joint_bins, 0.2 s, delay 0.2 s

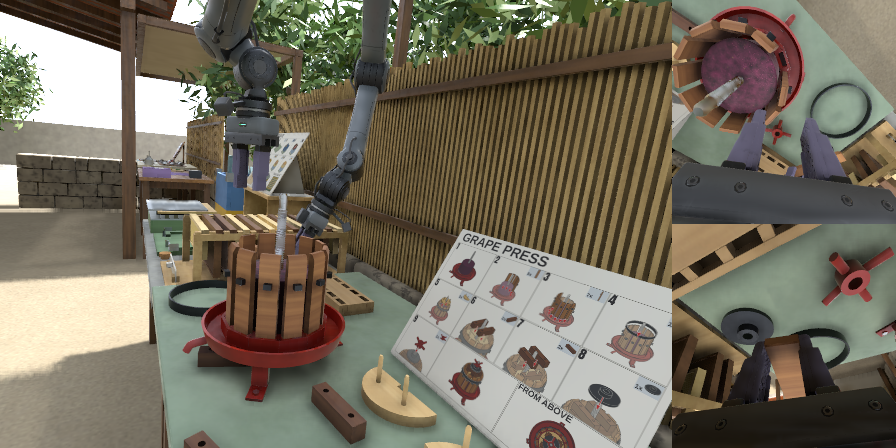R joints -16 44 -62 75 21 -15 57, 174 -336 125, 46 5 -89, -10 99 1, 33. L joints 42 1 -86 80 -82 -47 34, 286 -67 328, 0 0 -100, 77 -64 0, 40. Torso joints 787. Base. Camera 228 695 396, -15 -97 -18, -99 14 9

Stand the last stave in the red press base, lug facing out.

137 150 123 161 104 99 104 0 128 128 128 128 128 128 128 108 128 128 128 128
